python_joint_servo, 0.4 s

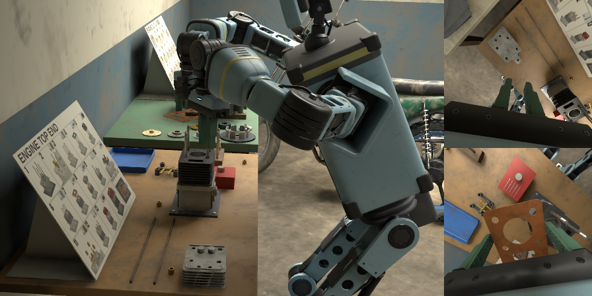R joints 138 29 -102 103 108 -85 22, 475 -111 265, 0 0 -100, -74 67 0, 99. L joints 141 70 -91 122 -71 103 91, 389 333 315, 1 0 -100, 60 -80 1, 24. Torso joints 411. Base. Camera 292 1693 760, 4 -95 -32, -100 -6 3
right.servo_j([2.411, 0.515, -1.785, 1.797, 1.892, -1.485, 0.392])
right.gripper.move(0.099)
left.servo_j([2.453, 1.229, -1.595, 2.129, -1.246, 1.805, 1.585])
left.gripper.move(0.024)
torso.move(0.411)
base.move(0.000, 0.000, 0.000)

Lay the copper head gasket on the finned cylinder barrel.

right.servo_j([2.367, 0.297, -1.686, 1.751, 1.887, -1.504, -0.053])
right.gripper.move(0.080)
left.servo_j([2.450, 1.229, -1.597, 2.130, -1.248, 1.802, 1.586])
torso.move(0.413)
